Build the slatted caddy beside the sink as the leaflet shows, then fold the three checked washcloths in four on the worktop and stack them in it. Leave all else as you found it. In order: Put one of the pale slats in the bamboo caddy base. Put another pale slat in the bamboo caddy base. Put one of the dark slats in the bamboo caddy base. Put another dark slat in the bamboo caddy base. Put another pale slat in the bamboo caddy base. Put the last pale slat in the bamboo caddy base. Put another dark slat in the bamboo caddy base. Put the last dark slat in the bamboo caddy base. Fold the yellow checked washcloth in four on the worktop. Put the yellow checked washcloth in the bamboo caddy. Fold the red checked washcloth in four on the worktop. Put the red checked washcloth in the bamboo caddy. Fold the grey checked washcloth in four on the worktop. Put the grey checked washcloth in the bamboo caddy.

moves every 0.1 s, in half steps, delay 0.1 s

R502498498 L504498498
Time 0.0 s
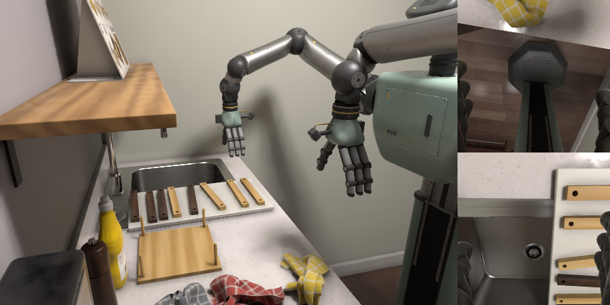C520 R501605558501600500533500406126t500425645i523574647m500574647r477574647e567508587 L567583437500600501466499594126t500576645i523426647m500426647r477426647e612496377

R502494498 L504496498
R504486498e496488496 L502488498e498490502
R504474498e496476498 L502476498e496476502
R504462498e496464498 L504464500e496464502
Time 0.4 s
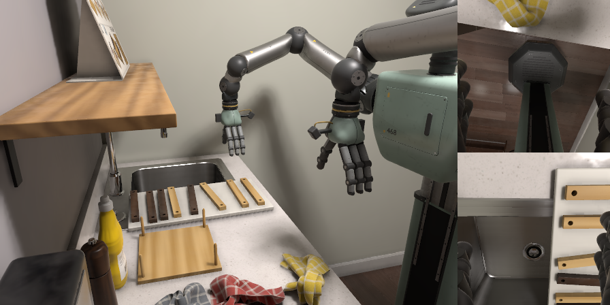C520 R501602558501600500533500406126t500425645i523574647m500574647r477574647e567505587 L567580437500600501466499594126t500576645i523426647m500426647r477426647e612494377

R504454500e496458496 L504456500e498460502
R502446500e499454494 L504446498e502456502
R502446498e499456494 L502446498e502456502
R504456498e496462496 L502458498e498462502
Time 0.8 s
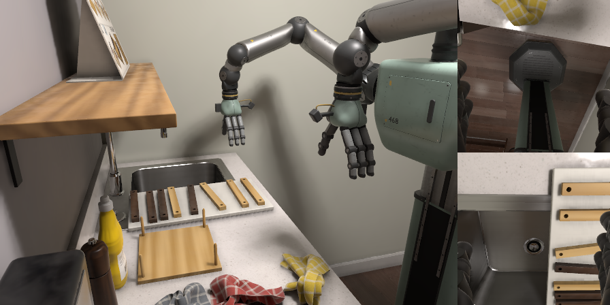C520 R501593558501600500533500406126t500425645i523574647m500574647r477574647e567498587 L567571437500600501466499594126t500576645i523426647m500426647r477426647e613486377

R504460498e496462496 L502462498e496462502
R502458498e494460495 L504460498e498462502
R502460498e494462495 L504460500e498462502
R504462498e494462495 L504462498e496464500
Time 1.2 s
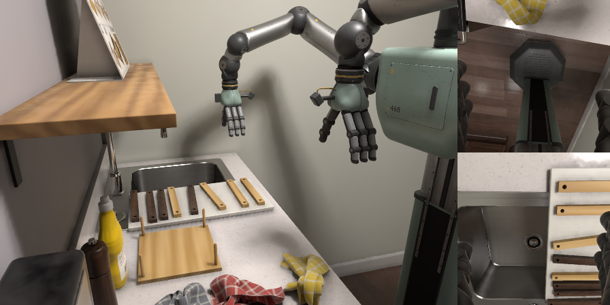C520 R501584558501600500533500406126t500425645i523574647m500574647r477574647e567489586 L567562437500600501466499594126t500576645i523426647m500426647r477426647e613478377

R504458500e496460498 L504460498e496462500
R504456500e496458496 L504458498e498460502
R502458498e496460496 L502460498e498460502
R504460498e494462495 L502462498e496462502
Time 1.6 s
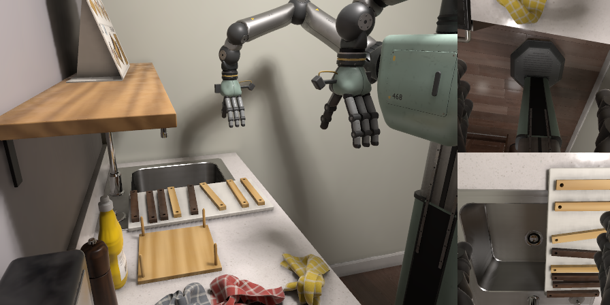C520 R502575558501600500533500406126t500425645i523574647m500574647r477574647e567480587 L567554437500600501466499594126t500576645i523426647m500426647r477426647e613469377

R504458498e494460495 L502458500e496460502
R502456498e496458496 L504456500e498460502
R502456498e496460496 L504458498e498460500
R504458498e496460496 L504460498e498462500
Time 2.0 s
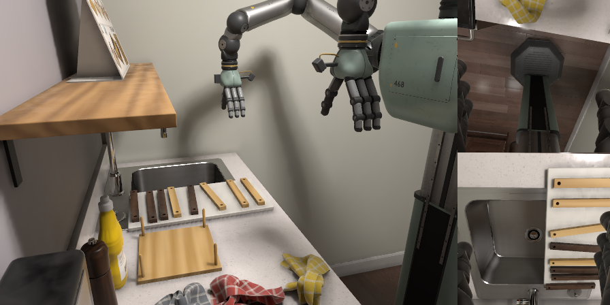C520 R501566558501600500533500406126t500425645i523574647m500574647r477574647e567469586 L567544437500600501466499594126t500576645i523426647m500426647r477426647e613458377

R504458498e496460496 L504460498e498462502
R504464498e494464497 L504466498e496464500
R504474498e492470497 L504476498e492470499
L502488498
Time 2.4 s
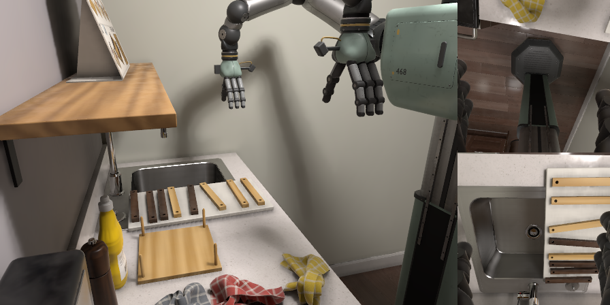C520 R502559558501600500533500406126t500425645i523574647m500574647r477574647e567463587 L567537437500600501466499594126t500576645i523426647m500426647r477426647e613452377

R502496500
hold
hold
hold
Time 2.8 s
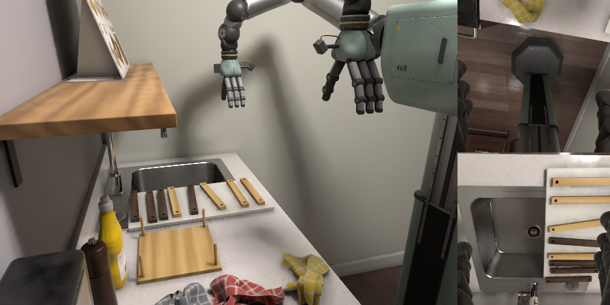C520 R501558558501600500533500406126t500425645i523574647m500574647r477574647e567461587 L567537437500600501466499594126t500576645i523426647m500426647r477426647e612450377

L506498499
hold
R502500498500500502500
R500504502498500504500
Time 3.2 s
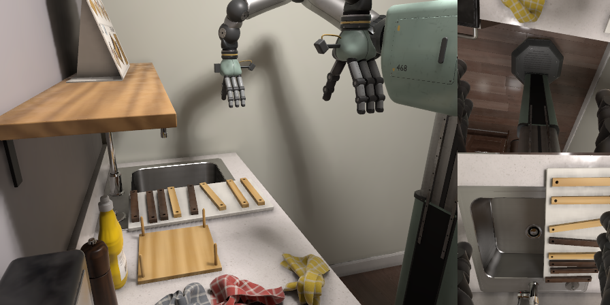C520 R501559558501600500533500406126t500425645i523574647m500574647r477574647e567461587 L567536437500600501466499594126t500576645i523426647m500426647r477426647e612450377

R500510504496498504500
R497514506495498506500
R495518506495498508500
R493522505493498509500e504530524
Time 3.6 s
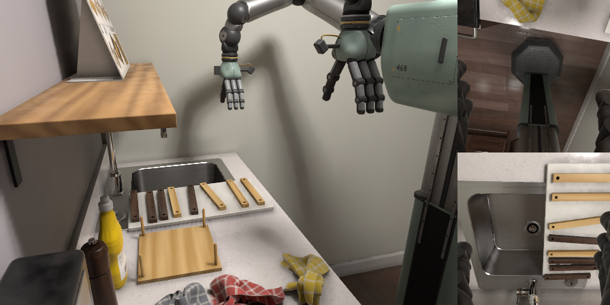C520 R500561559497600497534498406126t500425645i523574647m500574647r477574647e568464589 L567537437500600501466499594126t500576645i523426647m500426647r477426647e612450377

R493526507493498511500e507536531
R493530507491498513500e509540533
R491532507491498513500e511544533
R491536507491498515500e515550535
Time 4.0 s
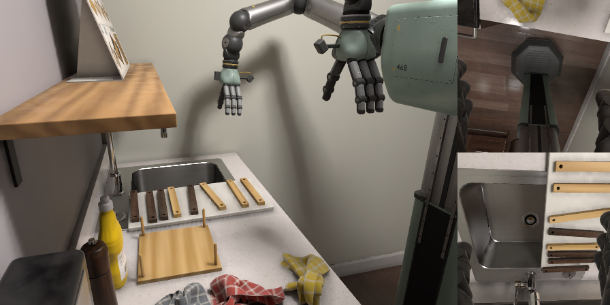C520 R497569561488599490537495407126t500425645i523574647m500574647r477574647e571473598 L567537437500600501466499594126t500576645i523426647m500426647r477426647e612450377

R490538505490500517500e517556536
R488540503488502519500
R488542501488502521500
R488542499488504523500
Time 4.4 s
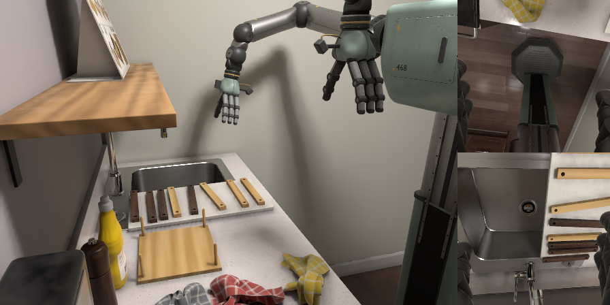C520 R494577562477596483537493407126t500425645i523574647m500574647r477574647e574483605 L567537437500600501466499594126t500576645i523426647m500426647r477426647e612450377

R488540497488506523500
R490540497488508523500
R490540495490512525500
R490540495490514525500e542598520
